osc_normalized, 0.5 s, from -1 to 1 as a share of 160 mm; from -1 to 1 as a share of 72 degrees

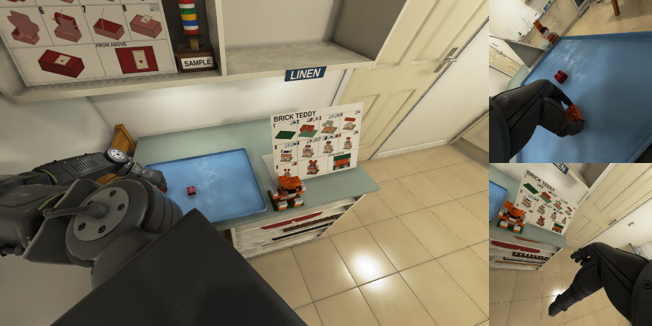R 350 -240 366, 0 0 -100, 92 39 0, 81, tips 13 -10 103, 18 89 104, 3 90 105, -11 90 102, -24 88 86. L 134 564 23, 0 0 -100, -72 70 0, 18, tips 12 -18 105, 12 -61 106, 5 -36 62, -8 -34 55, -18 -33 50. Base. Head 43 49. Camera 108 54 613, 48 45 -75, 68 -73 0

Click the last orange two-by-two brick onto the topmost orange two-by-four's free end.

[0.000, 0.002, 0.000, 0.000, 0.000, 0.000, -1.00, 0.000, 0.000, 0.000, 0.000, 0.000, 0.000, 0.000, 0.000, 0.000, 0.000, 0.000, 0.000, 0.000, 0.000, 0.000, 0.031, -0.038, 0.234, -0.001, 0.000, -0.014, 0.99, 0.025, -0.189, -0.074, 0.039, 0.185, -0.086, 0.002, 0.001, -0.015, 0.000, 0.000, -0.009, 0.005, 0.000, -0.013, 0.000, 0.000, 0.000, 0.000, 0.000]
